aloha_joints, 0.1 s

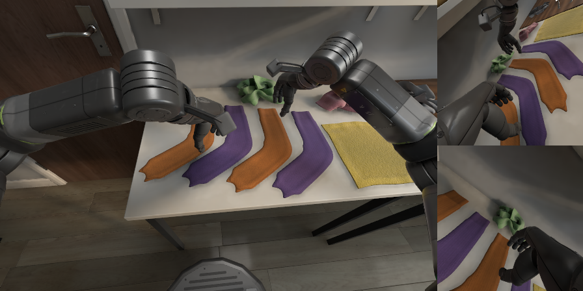R joints 78 47 -52 105 -128 90 -134, 581 -242 112, 0 0 -100, 100 -4 0, 50, tips 15 15 124, 21 79 126, 4 80 125, -12 80 122, -28 82 110. L joints 96 26 -72 120 64 -85 54, 443 -14 136, 0 0 -100, -80 60 0, 50, tips 15 -14 124, 21 -79 126, 4 -80 125, -12 -80 122, -27 -82 109. Torso joints 174. Base. Head -5 42. Camera 164 -8 467, 61 -6 -79, -9 -100 1
[1.669, 0.458, -1.252, 2.086, 1.120, -1.477, 0.938, 0.52, 0.015, -0.014, 0.124, 0.021, -0.079, 0.126, 0.004, -0.080, 0.125, -0.012, -0.080, 0.122, -0.027, -0.082, 0.109, 1.364, 0.824, -0.903, 1.826, -2.236, 1.565, -2.335, 0.52, 0.015, 0.015, 0.124, 0.021, 0.079, 0.126, 0.004, 0.080, 0.125, -0.012, 0.080, 0.122, -0.028, 0.082, 0.110, 0.174, 0.000, 0.000, 0.000, -0.087, 0.732]

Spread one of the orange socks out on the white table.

[1.631, 0.388, -1.290, 2.059, 1.082, -1.423, 0.885, 0.53, 0.015, -0.014, 0.124, 0.021, -0.080, 0.126, 0.004, -0.080, 0.125, -0.012, -0.080, 0.122, -0.027, -0.082, 0.110, 1.347, 0.806, -0.920, 1.771, -2.275, 1.517, -2.342, 0.53, 0.015, 0.014, 0.124, 0.021, 0.079, 0.126, 0.004, 0.080, 0.125, -0.012, 0.080, 0.122, -0.028, 0.082, 0.110, 0.174, 0.000, 0.000, 0.000, -0.087, 0.732]
